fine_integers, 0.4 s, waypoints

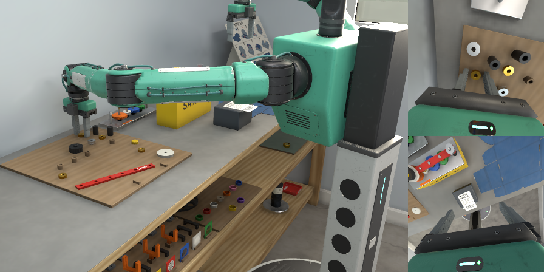R 489 -111 1184, 0 0 -100, 0 -100 0, 110. L 707 471 883, 0 -1 -100, -97 -24 0, 36. Base. Camera -630 1278 1496, 63 -68 -38, -72 -69 3
48874,-11104,118447,31401,-21,-42,11000,70670,47063,88311,24716,-19307,111,3640,0,0,0

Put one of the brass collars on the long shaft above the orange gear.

48859,-11099,118451,31411,-20,-23,11000,70618,47075,88144,24706,-19304,114,40,7,-4,-1
